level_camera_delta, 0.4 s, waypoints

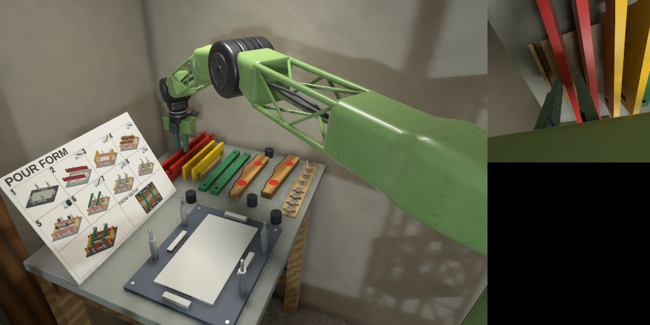R -235 612 1117, 0 100 0, 91 0 -41, 24. Base. Camera 663, 0 51 86, 100 0 0

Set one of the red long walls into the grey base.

R500517500500500500500 B500500500
